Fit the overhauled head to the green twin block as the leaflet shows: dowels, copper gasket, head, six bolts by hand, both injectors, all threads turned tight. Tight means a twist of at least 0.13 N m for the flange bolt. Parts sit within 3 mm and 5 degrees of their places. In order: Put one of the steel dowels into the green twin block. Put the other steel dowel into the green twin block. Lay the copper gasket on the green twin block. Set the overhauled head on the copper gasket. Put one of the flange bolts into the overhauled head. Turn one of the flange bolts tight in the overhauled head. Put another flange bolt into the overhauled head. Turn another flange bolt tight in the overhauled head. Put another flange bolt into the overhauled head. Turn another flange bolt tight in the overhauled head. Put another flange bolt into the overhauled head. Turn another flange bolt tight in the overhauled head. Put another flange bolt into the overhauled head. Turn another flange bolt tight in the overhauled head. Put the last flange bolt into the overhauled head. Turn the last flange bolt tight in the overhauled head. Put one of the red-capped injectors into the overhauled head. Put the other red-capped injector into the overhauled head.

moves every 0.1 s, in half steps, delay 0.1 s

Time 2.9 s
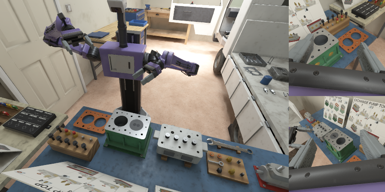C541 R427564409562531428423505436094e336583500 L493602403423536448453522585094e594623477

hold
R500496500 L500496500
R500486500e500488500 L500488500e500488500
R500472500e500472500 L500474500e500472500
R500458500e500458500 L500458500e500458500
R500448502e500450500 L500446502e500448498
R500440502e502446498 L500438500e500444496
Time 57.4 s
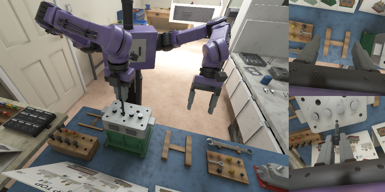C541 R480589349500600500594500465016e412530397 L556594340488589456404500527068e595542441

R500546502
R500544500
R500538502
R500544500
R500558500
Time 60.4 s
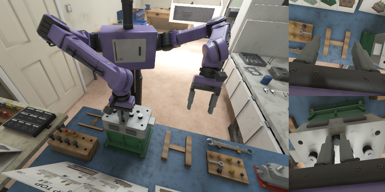C541 R480621349500600499409501542016e413538392 L556594340488589456404500527068e595542441

R500502500502620500500
R500502500500620500500
R500502500500620500500e512488507
R500502500500622500500
R500502500500622500500
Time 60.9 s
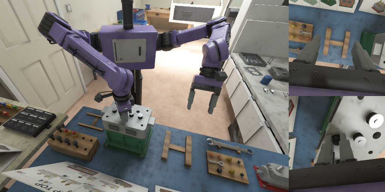C541 R480621349500600500482500598016e415536393 L556594340488589456404500527068e595542441

R500502500500622500500
R500502500502614500500
R500502500500578500500
R500502500500530500510
R500502500500464500500
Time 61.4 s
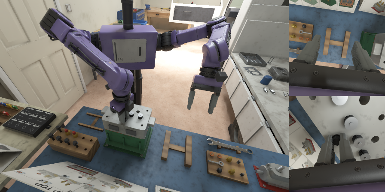C541 R480621349500600500560500580016e417535394 L556594340488589456404500527068e595542441

R500502500502414500500
R500500500500382500500
R500498500500374500500e494506496
R498500500500374500500
R500500500500374500500
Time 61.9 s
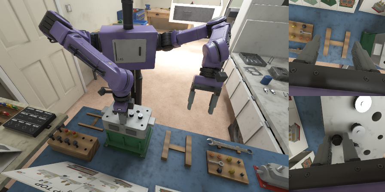C541 R480621349500600500491500600026e415537392 L556594340488589456404500527068e595542441

R500500500500374500500
R500500500500374500500
R500500500500374500500
R500500500500374500500
R500500500500374500500
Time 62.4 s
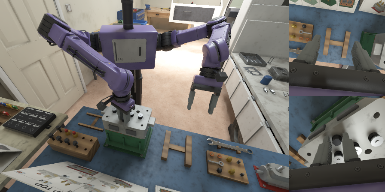C541 R480621349500600500411500546026e413539391 L556594340488589456404500527068e595542441

R500498500500374500500
R500500500500374500500
R500500500500374500500e496502500
R500500502500374500500
R500500500500374500500
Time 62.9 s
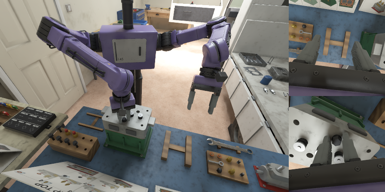C541 R480621349500600500414500449026e412541391 L556594340488589456404500527068e595542441

R500500502500374500500
R500500500500374500500
R500500500500374500500
R500500500502374500500
R500500500502374500500
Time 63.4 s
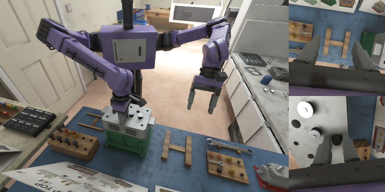C541 R480621349500600500497500400026e411542390 L556594340488589456404500527068e595542441

R500500500500374500500
R500500500500374500500
R500500500500374500500e500500500
R500500500500374500500
R500500500500382500500
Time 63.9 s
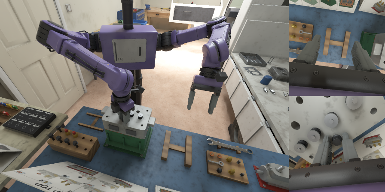C541 R480621349500600500583500444026e411543389 L556594340488589456404500527068e595542441

R500500502500420500500
R498498500500462500500
hold
hold
R500500500
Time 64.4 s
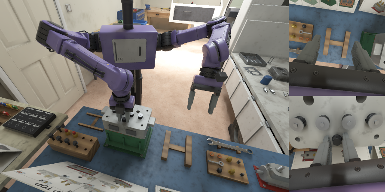C541 R480621349500600500599500487026e410543389 L556594340488589456404500527068e595542441

R500500500500508500474
R500500500500544500500
R500500502500586500500
R500500502500616500500
R500500502500624500500e504492504
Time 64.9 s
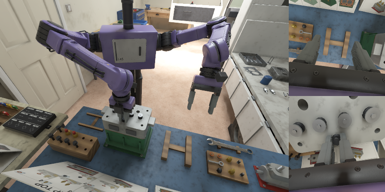C541 R480621349500600500589500454016e410543389 L556594340488589456404500527068e595542441

R500498502500626500500
R500498500500626500500
R500498500500626500500
R500498500500626498500
R500498500500626500500
